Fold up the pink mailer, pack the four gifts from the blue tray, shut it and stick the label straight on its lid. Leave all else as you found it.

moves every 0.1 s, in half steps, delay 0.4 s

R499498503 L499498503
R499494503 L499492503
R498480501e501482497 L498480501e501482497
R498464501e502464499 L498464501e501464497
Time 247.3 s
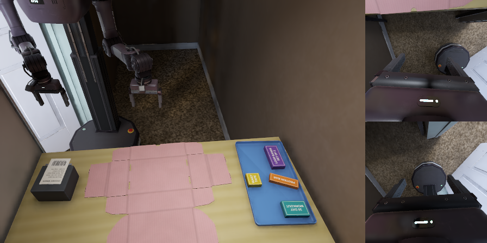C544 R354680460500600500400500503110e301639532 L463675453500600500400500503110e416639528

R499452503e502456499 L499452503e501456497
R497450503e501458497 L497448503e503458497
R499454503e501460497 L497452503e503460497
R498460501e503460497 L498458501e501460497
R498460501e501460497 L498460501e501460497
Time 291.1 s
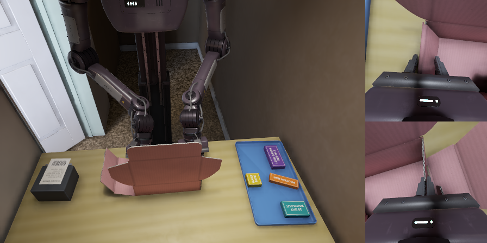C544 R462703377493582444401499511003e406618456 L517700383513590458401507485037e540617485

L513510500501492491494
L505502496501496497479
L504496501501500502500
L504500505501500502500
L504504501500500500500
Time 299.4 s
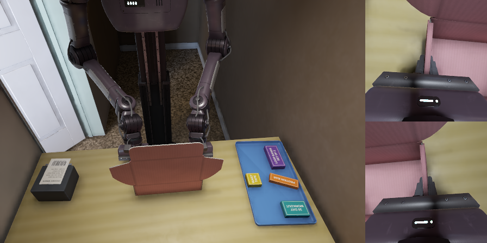C544 R459701376504588453401499489008e403618464 L520705382505589454401500489010e541616484

R500524500
R500530500500500500509
R498534501
R498532501
R498534501
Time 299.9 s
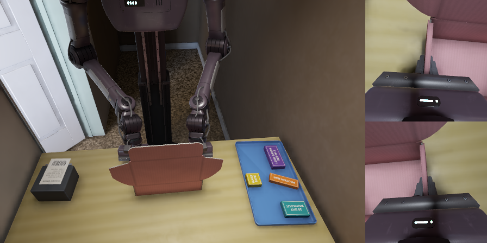C544 R459702376505588453401500489009e403617463 L520705382505589454401500489010e541616484

R498532501
hold
hold
R500530500500498500518 L498528507496500501518
hold
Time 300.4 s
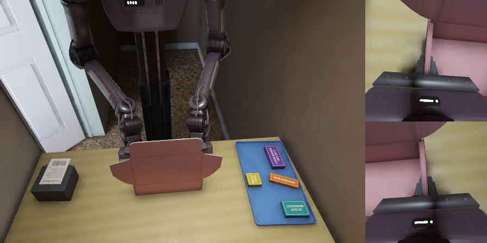C544 R459704376505588454401500489010e404618463 L520705382505589454401500489010e541616484

R499530498
hold
hold
R499528496496500499500
R497526497
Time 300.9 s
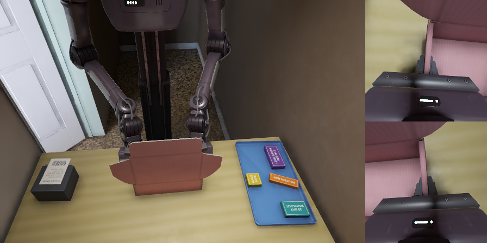C544 R459704376505589454401500489010e405618463 L520705382505589454401500489010e541616484

R496516501 L499516511
R496500506 L499500515495500497500
R494468514 L499468523
R496434527 L497432530
R495414537 L494414540
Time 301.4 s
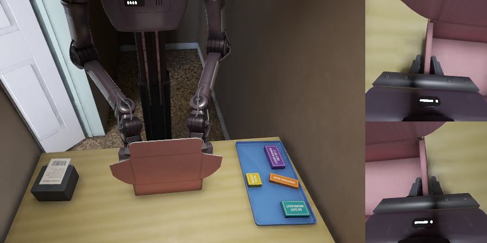C544 R459705377506589455401501489028e405618463 L520705382504589455401499489028e540617484

R493416544 L494416546
R491436557 L492438559e532472548
R490462573 L490462573e535466550
R492480566e463484516 L492478566
R494490546 L494488548
